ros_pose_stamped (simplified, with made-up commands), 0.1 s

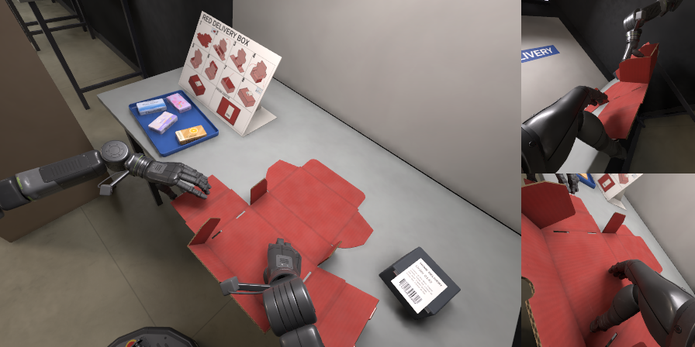R 497 -52 15, 3 1 -100, 80 61 3, 96, tips 15 -12 123, 21 106 124, 4 106 125, -13 107 122, -28 104 102. L 471 253 18, 33 -54 -78, -41 66 -63, 96, tips 15 12 123, 21 -106 124, 4 -106 125, -13 -107 122, -28 -104 102. Base. Camera 295 -118 635, 50 38 -78, 71 -70 11
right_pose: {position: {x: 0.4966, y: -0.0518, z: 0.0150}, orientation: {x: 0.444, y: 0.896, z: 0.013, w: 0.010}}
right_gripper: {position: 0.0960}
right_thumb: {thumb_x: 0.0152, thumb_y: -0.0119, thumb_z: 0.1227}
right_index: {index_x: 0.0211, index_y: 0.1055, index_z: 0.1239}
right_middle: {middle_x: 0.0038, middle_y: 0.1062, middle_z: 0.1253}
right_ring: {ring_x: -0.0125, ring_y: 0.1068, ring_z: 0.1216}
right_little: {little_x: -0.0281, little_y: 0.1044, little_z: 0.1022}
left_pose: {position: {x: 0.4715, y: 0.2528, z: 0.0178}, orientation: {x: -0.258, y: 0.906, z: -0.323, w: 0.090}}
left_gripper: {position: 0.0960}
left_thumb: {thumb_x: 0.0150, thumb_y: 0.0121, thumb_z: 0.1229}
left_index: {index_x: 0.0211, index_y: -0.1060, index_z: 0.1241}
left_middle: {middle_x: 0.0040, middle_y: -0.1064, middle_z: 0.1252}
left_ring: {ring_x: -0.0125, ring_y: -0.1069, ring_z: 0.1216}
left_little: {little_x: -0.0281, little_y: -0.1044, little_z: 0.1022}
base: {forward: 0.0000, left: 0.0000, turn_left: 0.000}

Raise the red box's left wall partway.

right_pose: {position: {x: 0.4939, y: -0.0531, z: 0.0074}, orientation: {x: 0.443, y: 0.896, z: 0.003, w: 0.003}}
right_gripper: {position: 0.0876}
right_thumb: {thumb_x: 0.0153, thumb_y: -0.0068, thumb_z: 0.1248}
right_index: {index_x: 0.0211, index_y: 0.1056, index_z: 0.1242}
right_middle: {middle_x: 0.0045, middle_y: 0.0979, middle_z: 0.1264}
right_ring: {ring_x: -0.0126, ring_y: 0.1067, ring_z: 0.1216}
right_little: {little_x: -0.0282, little_y: 0.1043, little_z: 0.1022}
left_pose: {position: {x: 0.4719, y: 0.2393, z: 0.0312}, orientation: {x: -0.248, y: 0.912, z: -0.317, w: 0.085}}
left_gripper: {position: 0.0928}
left_thumb: {thumb_x: 0.0159, thumb_y: 0.0118, thumb_z: 0.1230}
left_index: {index_x: 0.0211, index_y: -0.1056, index_z: 0.1242}
left_middle: {middle_x: 0.0041, middle_y: -0.1059, middle_z: 0.1254}
base: {forward: -0.0001, left: -0.0002, turn_left: 0.000}
